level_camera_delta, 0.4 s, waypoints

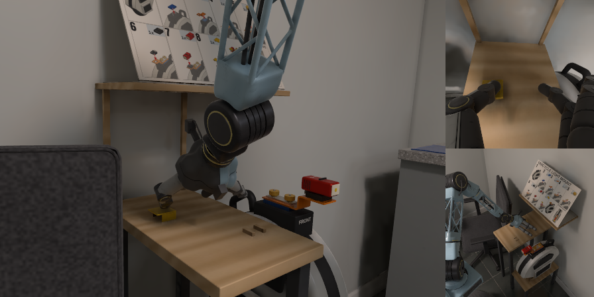R -68 214 713, -34 65 68, 85 -10 52, 75, tips 0 -50 176, 30 122 159, 0 48 178, -30 124 157. Base. Camera 1059, 1 15 99, 100 -3 0

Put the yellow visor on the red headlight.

R543503465500500498499t500500500i500503497m500500500r500500500 B500500500
